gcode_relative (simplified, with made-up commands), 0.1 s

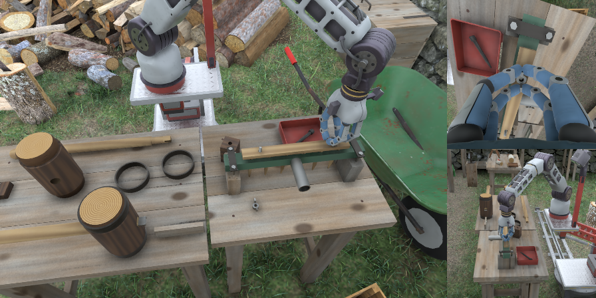R 733 485 169, 0 0 -100, 97 26 0, 0, tips 19 -5 146, 18 9 147, -18 5 146, -18 -9 146. Base. Camera 1194 147 739, -63 5 -78, 11 99 -3

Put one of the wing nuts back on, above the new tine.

G91 G1 X0.0 Y0.0 Z0.0 A0.0 B0.0 C-6.5 S0.0
M100 (thumb) 0.9 1.2 -0.1
M100 (index) 0.0 -1.1 -0.1
